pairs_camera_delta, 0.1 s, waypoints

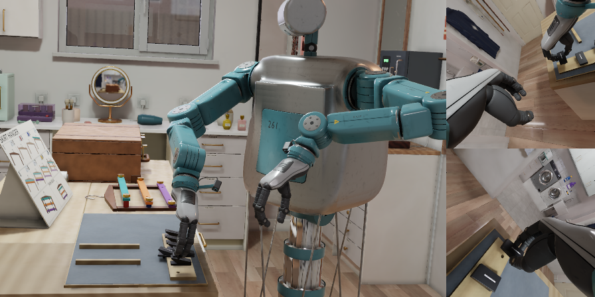R -99 233 1431, -24 96 12, 15 16 -98, 19, tips 15 29 124, 24 64 125, 7 64 125. L 110 156 1365, -5 99 15, 77 -5 64, 34, tips 15 -22 124, 23 -72 125, 7 -72 125. Base. Camera 530, 5 -99 -15

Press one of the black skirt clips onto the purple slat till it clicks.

R: position x=+0 y=+1 z=+0 grip=-14 thumb thumb_x=+1 thumb_y=+12 thumb_z=-3 index index_x=-1 index_y=-5 index_z=-1 middle middle_x=+0 middle_y=-7 middle_z=-2 | L: position x=+0 y=+0 z=+0 rotation rx=-0.1 ry=+0.5 rz=+0.0 grip=+1 thumb thumb_x=+0 thumb_y=+1 thumb_z=+0 index index_x=+1 index_y=+1 index_z=+0 middle middle_x=+0 middle_y=-1 middle_z=+0 | base forward=+0 left=+0 turn_left=+0.0
